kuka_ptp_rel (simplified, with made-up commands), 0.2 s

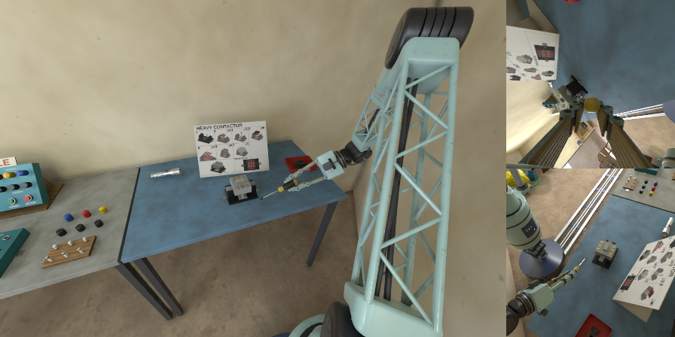R joints 43 50 108 52 71 -26, 637 -230 95, 20 83 -52, -77 -19 -61, 32. Torso joints 143. Base. Head -20 38. Camera 61 181 725, 74 -27 -61, -34 -94 0

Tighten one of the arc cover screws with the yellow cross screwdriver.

PTP_REL {A1 -2.22, A2 -2.79, A3 0.50, A4 -1.42, A5 -2.42, A6 -11.57}
GRIP(0.0)
